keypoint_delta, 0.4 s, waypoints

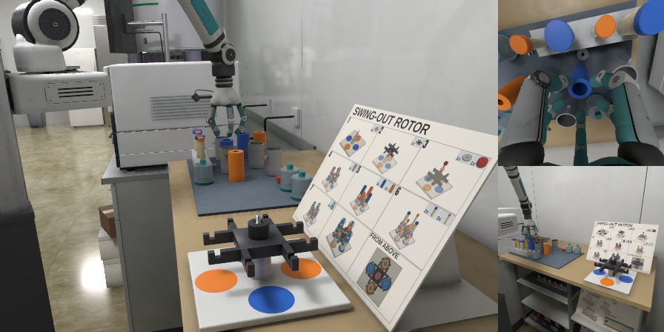R -85 245 1338, 0 100 -1, 79 0 61, 56, tips 0 -36 146, 34 -11 146, 21 29 146, -21 29 146, -35 -11 146. Base. Camera 376, -1 27 96, 100 3 0

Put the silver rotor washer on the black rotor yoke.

R500504498504500503496500497t500500500i501500500m500500500r500499500l500500500 B500500500
